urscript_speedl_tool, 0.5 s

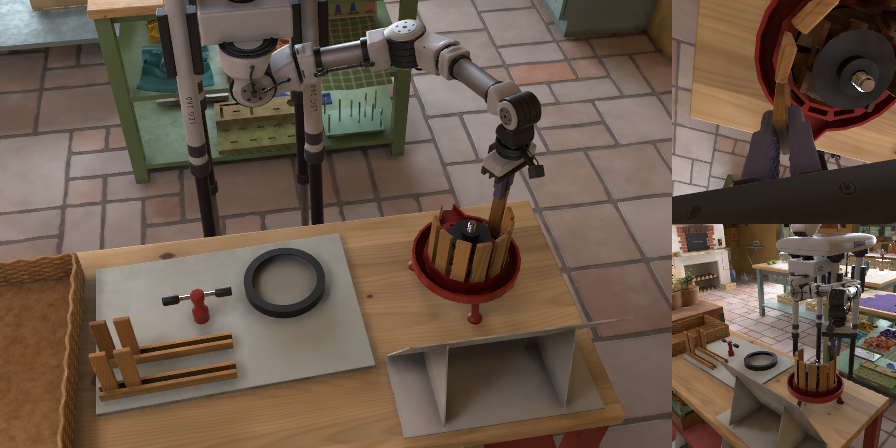R 361 1198 1178, 0 100 0, -77 0 -64, 9. Base. Camera 1439, 0 74 67, 100 0 0

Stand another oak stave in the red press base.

speedl(in_tool([0.000, -0.002, 0.025, 0.00, 0.00, 0.00]), a=5)
rq_move(255)
set_base([0.000, 0.000, 0.000])
